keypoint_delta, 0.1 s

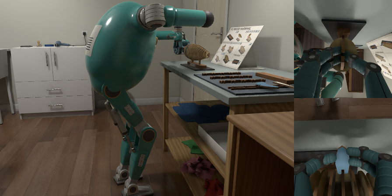R 217 131 1781, 3 100 3, -17 -3 98, 19, tips 0 -21 130, 12 14 131, -12 18 131. L 297 112 1896, 14 46 -88, 99 -1 15, 0, tips 0 8 145, 12 -9 146, -12 -9 146. Base. Camera 1017, 0 24 97, 100 1 0

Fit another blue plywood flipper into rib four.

R508500501498500515503500486t500513493i500489494m500491496 L500500500t500480489i500516492m500518491 B500500500
